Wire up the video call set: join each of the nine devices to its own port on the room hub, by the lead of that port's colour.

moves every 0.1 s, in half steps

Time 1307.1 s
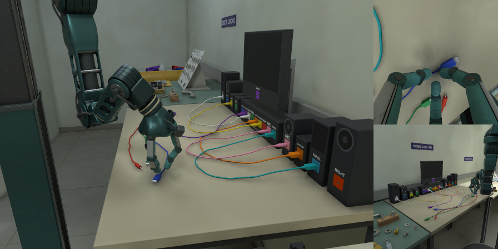C517 R480581418500600500402500481018t500483652i515508653m485509652e426554460

hold
Ri506503499
hold
Ri506503499
Ri507504500
Ri508505500
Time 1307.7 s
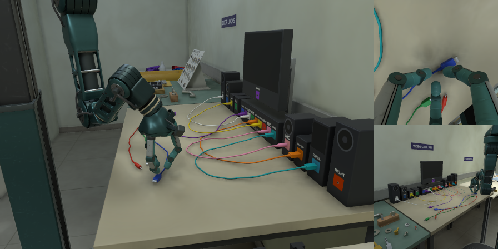C517 R480581418500600500402500481023t500483652i521512652m485509652e426554460

Ri509505501
Ri509505501
Ri510506500
Ri507504500
hold
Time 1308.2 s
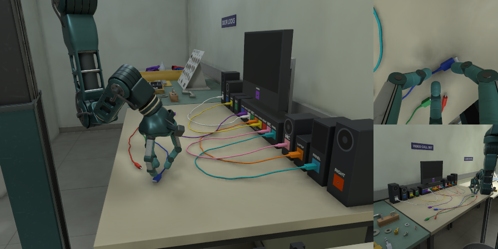C517 R480581418500600500402500481033t500483652i535520652m485509652e426554460

Ri502501500
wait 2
R500506496500498500500
R499508489498494501500
R498508487496492500500
R499510489496494500500
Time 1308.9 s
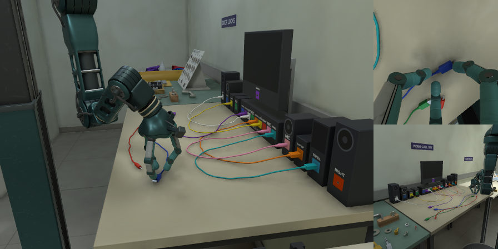C517 R480582416500600498402499478035t500482652i537521652m485509652e426554459

R499512494498496501500
R499512498
R500512500
R500510500
R500508500
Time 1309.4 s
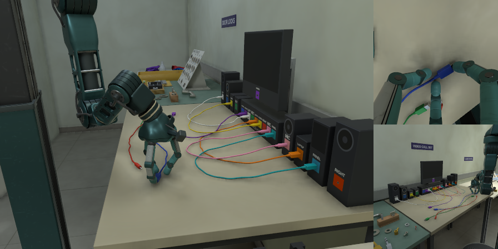C517 R480584415499600497403499476035t500482652i537521652m485509652e426554459

hold
Ri499499501
R501504502
Ri498499501
Ri498499500
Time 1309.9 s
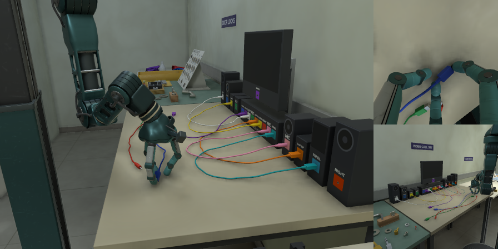C517 R480585415499600497403499476035t500482652i537521653m485509652e426554460

Ri498499499
Rt500507500m506497500
Ri500500498
Rt500508500i502501499m506497500
Rt500508499i502501500m506497500
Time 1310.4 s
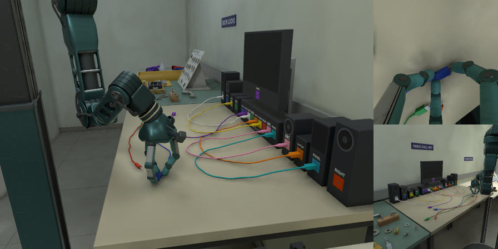C517 R480585415499600498403499476027t500488653i536521652m489507653e426554460

Rt500508499i503502502m506497500
Rt500507498m506497500
Rt500505497i501500502m508495498
Rt500502495i498499500m510494495
Rt500497497m509495495
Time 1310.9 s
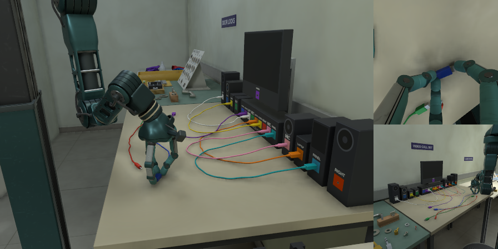C517 R479584415499600498403499476025t500492652i539523654m492505655e426554460

hold
Rt500497503i497498498m498501499
Rt500501503i496497498m495503500
Rt500504502i495497498m494503500
R498504501t500503502i495497499m498501500
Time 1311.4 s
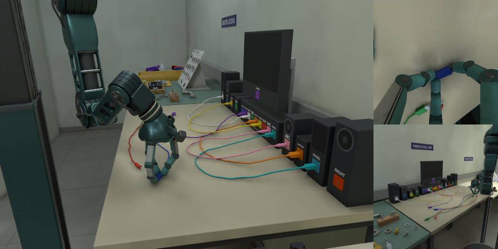C517 R480584415499600497403499476025t500491653i536521652m489506653e426554460

R498498501t500501501m502499499
R498492501t500499499i498499501m507496498
R500488500t500498498i503502502m504498500
R502486499t500493499i506503502m502499500
R502490499t500498498i503502501
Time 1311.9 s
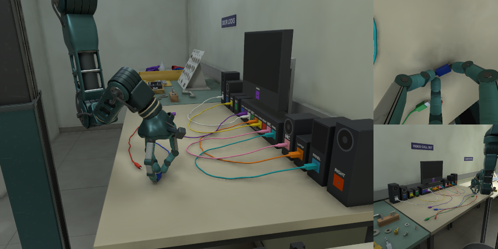C517 R479582415499600497403499476025t500488653i537521653m493504653e426554459

Rt500501500
Rt500503500i499499499
hold
Rt500493500m494503500
hold
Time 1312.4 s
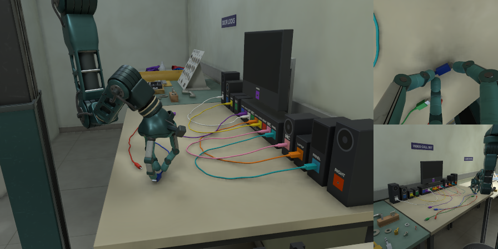C517 R480581415499600497403499476025t500489652i537521653m493504653e427554458

Rm494503500
Rm495503500
hold
hold
hold
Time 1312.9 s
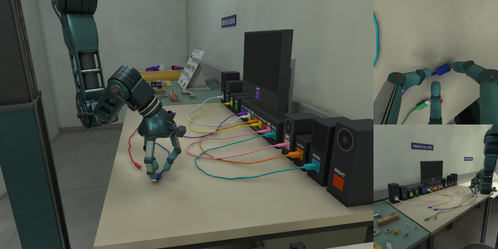C517 R480581415499600497403499476036t500482653i537521652m485509652e427554458

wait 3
R498506505498502501500
R498510510
R500514509498502501500
R502514504
R500512500
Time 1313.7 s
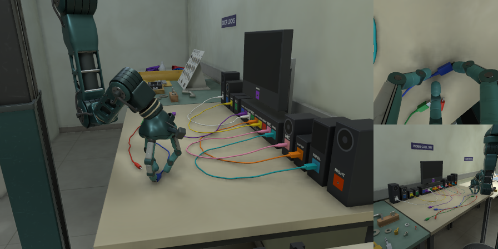C517 R479583417499600496403498478036t500482653i537521652m484509652e425554461

R500510500
hold
R500506500i499499500
hold
Ri498499501
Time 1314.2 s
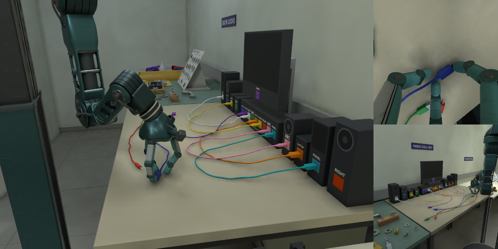C517 R479584417499600496403498478036t500482653i537521652m484509652e425554461

hold
hold
Ri499499500
Rt500508500i500500499m506497500
Ri501500498
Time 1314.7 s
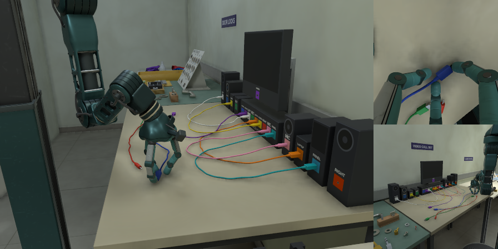C517 R479585417499600496403498478033t500484653i536521653m485508653e425554461

Ri502501498m506497500
Ri503501499m505497500
Ri501501501
Ri500500501m503498499
hold
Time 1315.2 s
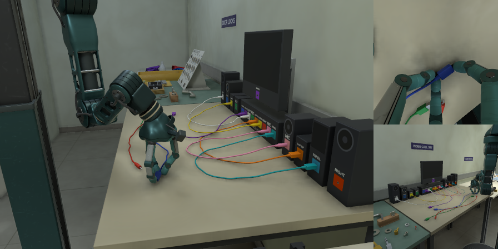C517 R479585417499600496403498478025t500490653i538522652m492504653e425554461

Ri498499501
Ri498499501
Ri497498501
hold
Ri497498500
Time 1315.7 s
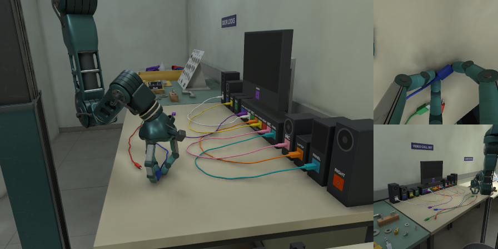C517 R479584416499600496403498478023t500490653i536521653m493504652e425554461

Ri498499499
Ri499500498
R501502502498500501500i501501498
R501502502490500503500i502501498m499500500
R500500504482500505500i503502500
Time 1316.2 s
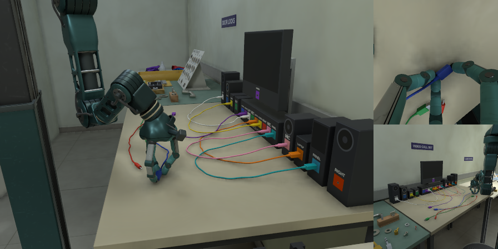C517 R480585417498600494403496478023t500490653i536521651m493504652e424554462

R501500506475500508500i501501501
R503502505469500509500
R503502505467500510500
R501502506467500510500
R501504506467500510500m501500500
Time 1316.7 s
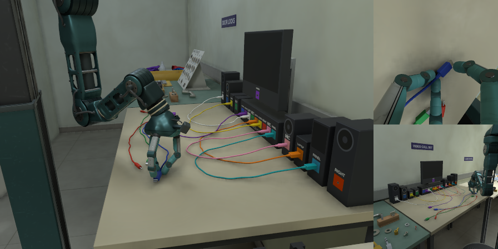C517 R480584417490594468403483481025t500490653i537522652m492505652e419555467

R500504504465500511500
R502504504465500511500
R503504505467500510500t500499500
R503504505468500512500
R500506504468500512500
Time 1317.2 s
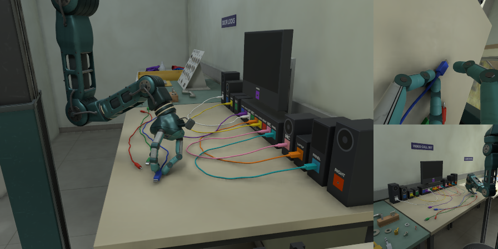C517 R480584418481578441406468488025t500489652i537522652m493504653e414554467

R500506504467500510500
R500506504467500510500
R502506504467500510500t500501501
R502506504469500509500
R502504504473500509500
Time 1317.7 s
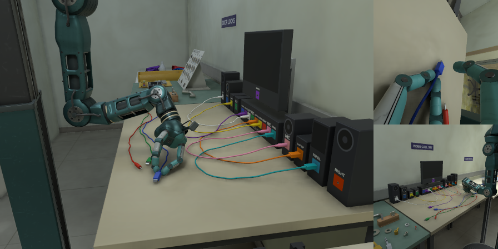C517 R480584418475558422409459498025t500490653i537522652m493504653e413554466

R502504504479500506500
R501504502488500504500t500500499
R500502500
hold
hold
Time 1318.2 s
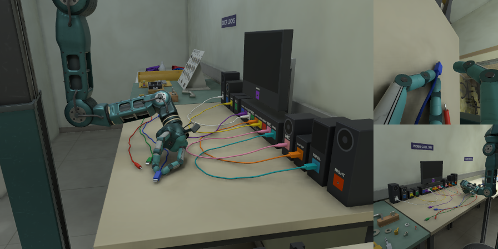C517 R480584418473546416411455504024t500490652i537522652m493504653e414554465

hold
Rt500502500i492495501m502499499
Ri495497502
Ri495497502
Rt500502500i494497502
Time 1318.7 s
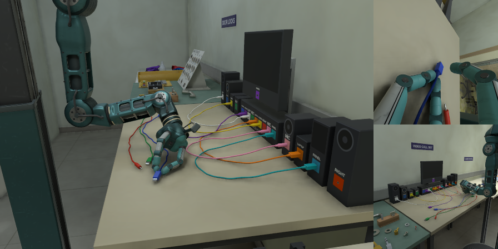C517 R480584418473547416411455504020t500491653i532519654m493504652e414554465

hold
Rt500503499i494497502
Rt500502498i494497501
Ri493496501
Ri492495499m502499498
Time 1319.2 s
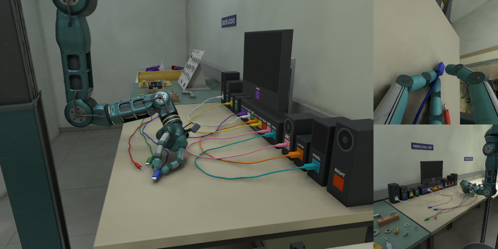C517 R480584418473547416411455504012t500492652i524514656m493504652e414554465

Rt500500499i491495498
Rt500500501i491495498
Rt500499501i491495498
Ri491495498
Ri493496498m501500500
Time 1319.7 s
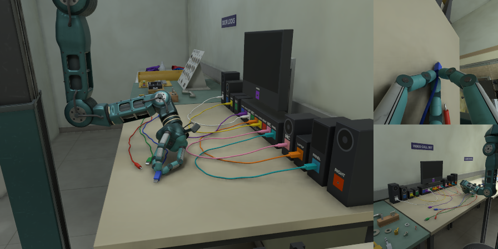C517 R480584418473547416411455504003t500491653i512507654m494504651e414554465

Ri490494496
Rt500501500m502499500
Rt500502499m503498499
R500500500t500504498m505497498
R500494500t500505497m506497497
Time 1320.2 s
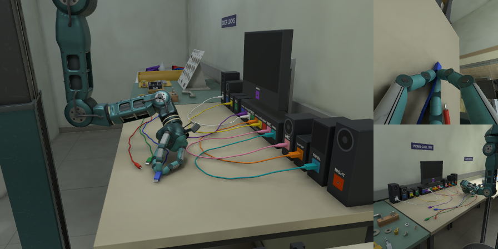C517 R480584418473547416411455504002t500491653i509505654m493504652e414554465

R500488500t500506497m507496496
R500482500
R500480500
R500482500
R500486500
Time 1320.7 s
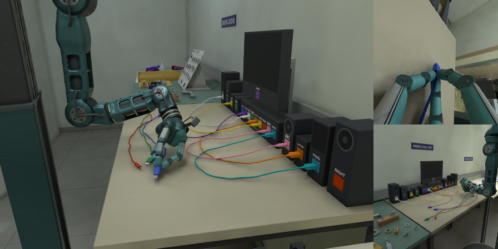C517 R480579418473547416411455504002t500491653i509505654m493504652e414554465

hold
hold
hold
R500488500
R500470500
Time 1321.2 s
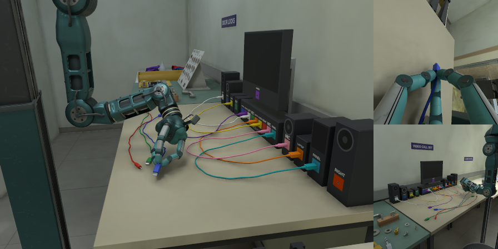C517 R480577418473547416411455504002t500491653i509505654m493504652e415554465

R502456504500498500500
R508452512500494500500
R521468532497482499500
R531488554496470497500
R536500567496464497500
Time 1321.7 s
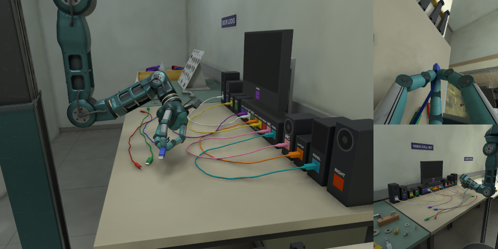C517 R484568425484546413410456493001t500491653i509505654m494504652e415554465

R538502571496462497500
R538502571498462496500
R538502571498462496500
R539500568497462495500
R539500568497462495500
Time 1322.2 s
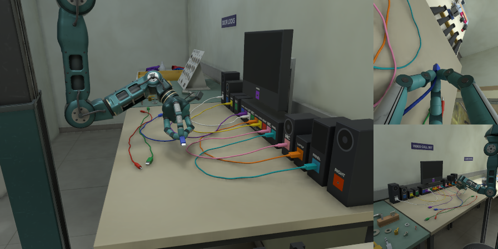C517 R495568443517543411416459464001t500491653i509505654m494504652e413554462

R538500571498462496500
R538500571498462496500
R539500572497462495500
R539500572496462496500
R539502572496462496500
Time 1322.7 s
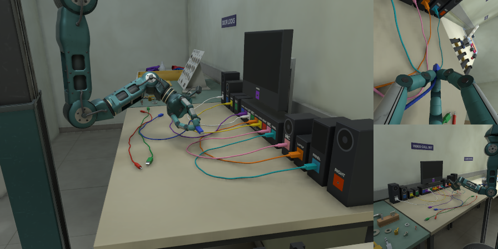C517 R506567462548539421432460439001t500491653i509505654m494504652e414554461

R538504575496462496500
R536504576497462495500
R536504576497462495500
R535502574497462495500
R535500574495462494500
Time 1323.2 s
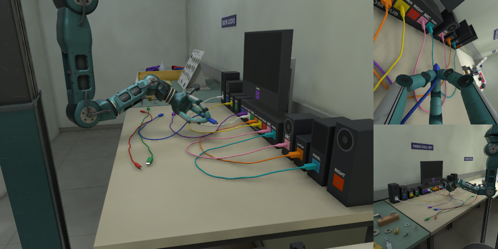C517 R517567483573534441454460421001t500491653i509505654m494504652e417554462

R535500574496460493500
R533500575496460493500
R536498576496462493500
R537500578496462493500
R538502579496462493500
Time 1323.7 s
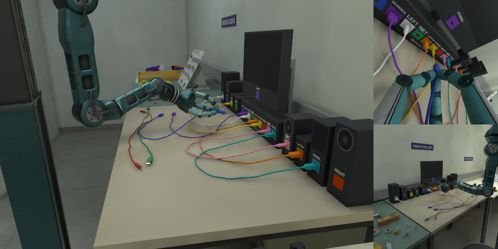C517 R526566502590527465478459411001t500491653i509505654m494504652e420555465

R537504582496462493500
R536508585495462494500
R534512586494462492500
R530514581494466492500
R525516572496470493500
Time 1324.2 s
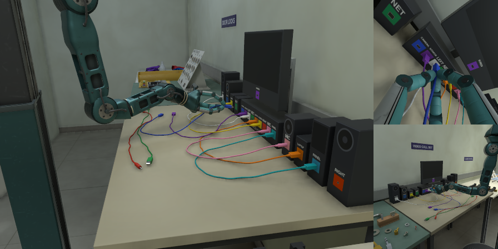C517 R535568525598520496505455411001t500491653i509505654m494504652e429554471

R525522554498478496500
R525526532499486498500
R526530516
R523534506
R521528503
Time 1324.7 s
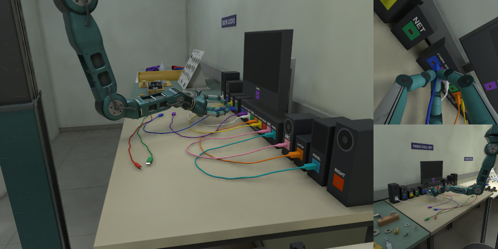C517 R542573535598517509516454413001t500491653i509505654m494504652e435553476

R517520503
R510510502
hold
hold
R503502501501498497500
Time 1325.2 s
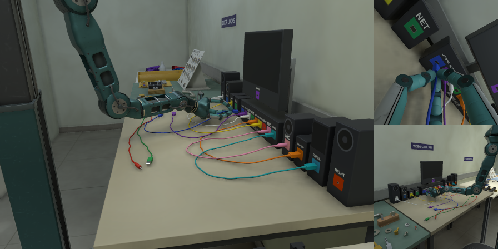C517 R545577536598517509516454413001t500491653i509505654m494504652e438552477

R505502502503496496500
R507502501
hold
R503502501
hold
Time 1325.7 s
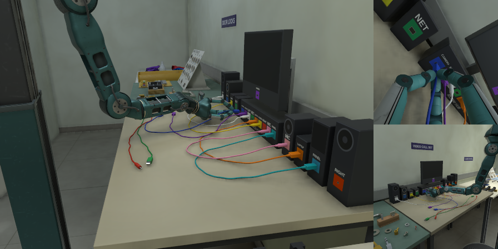C517 R546577536598515511517454413001t500491653i509505654m494504652e438552477

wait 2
R502504499
hold
R504502500
R504502500
R504502500
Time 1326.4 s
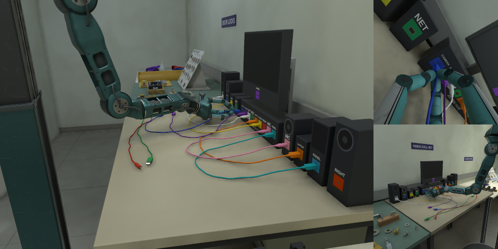C517 R547577536598515511517454413001t500491653i509505654m494504652e439552478

R504502500
hold
hold
hold
R500504500
R499506498
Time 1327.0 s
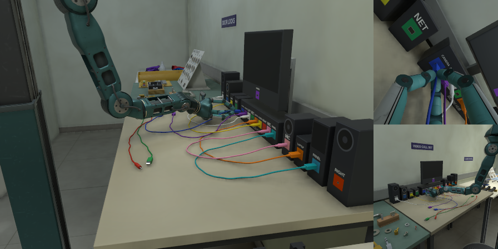C517 R547577536598515511517454413001t500491653i509505654m494504652e439552478

R502506499
R504504498
R504502500
R504502500
R504502500
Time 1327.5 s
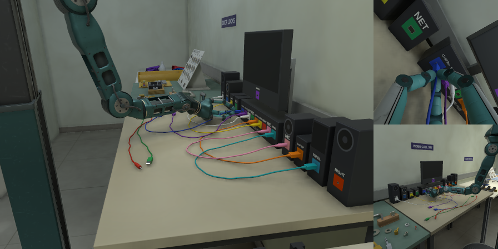C517 R548577536598516511517454413001t500491653i509505654m494504652e440551478

R504502500
hold
hold
R505502502
R508504503
R511504504
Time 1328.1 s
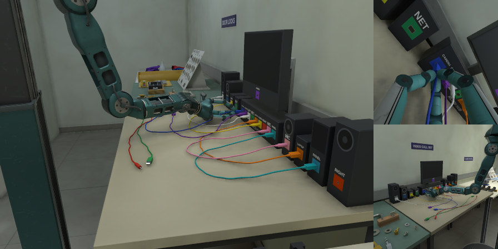C517 R548578536598516511517454413001t500491653i509505654m494504652e440551478

R510502502
hold
R510502502t500501500m501499499
Rt500502499m502499498
Rm503498498
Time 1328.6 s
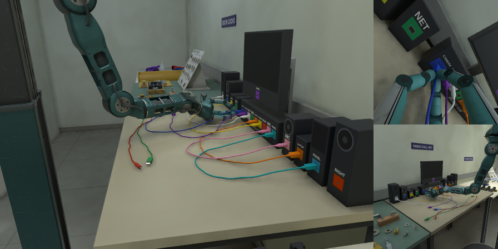C517 R549578537598515511517454413002t500490653i509505654m493504652e441551479

Rt500505499m505497498
Rt500507498m506496497
Rt500508497m508495496
R511502499t500509495m509495495
R513502500t500510494m511494495
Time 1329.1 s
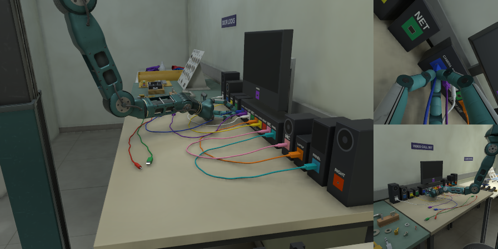C517 R549578536598516512518454413001t500491653i508505653m493504652e441551479

R514500502t500511493m512493494
R514502502t500512492m513493493
R517502503t500513492
R519502502
R519502502
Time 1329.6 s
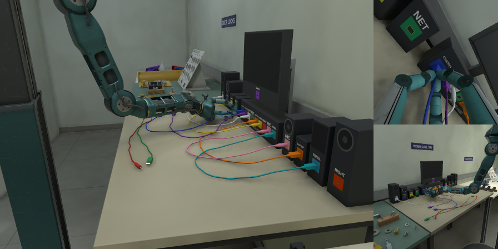C517 R550578537598516511517454413001t500491652i508505653m494504652e442551479

R517500503t500502500m501500499
R520502504t500503500
R522502504t500504500
Rt500507498i495497498
Rt500509497m502499500
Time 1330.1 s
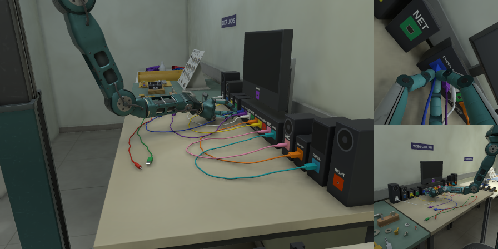C517 R550578536598516512518454413002t500490654i507504652m492505652e443550480

Rt500510495i495497498m501499500
hold
hold
R513500503t500502498
R506500504t500503497
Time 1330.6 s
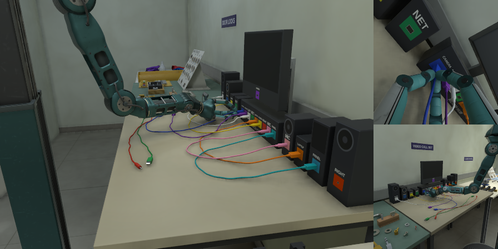C517 R550578536598516511517454413002t500490654i507504652m492505652e443551479

R499500503t500505496
R494502501t500507495
R494502501t500509495
Rt500510496
hold
hold
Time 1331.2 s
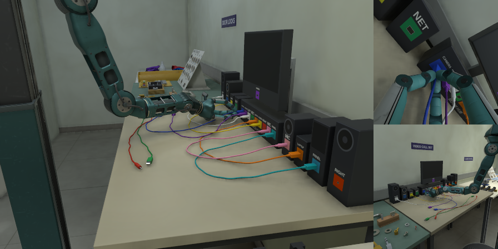C517 R550578537598515511517454413002t500492652i507504653m490506653e442551479

Rt500497500i503502499m500500499
Rt500489500i509505499m494503499
Rt500483500i515509499m489506499
Rt500488500i511506500
Rt500496500i505503500m495503500
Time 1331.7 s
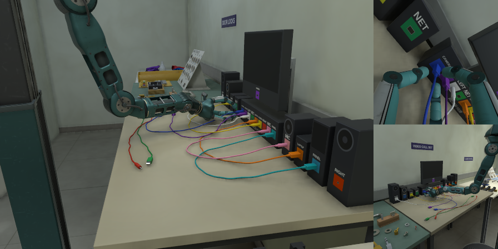C517 R549578537598515511517454413029t500476652i520511652m481511652e441551479

hold
hold
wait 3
R495490498t500505500i497498500m504498500
R490476498
R479462499t500504500m504498500
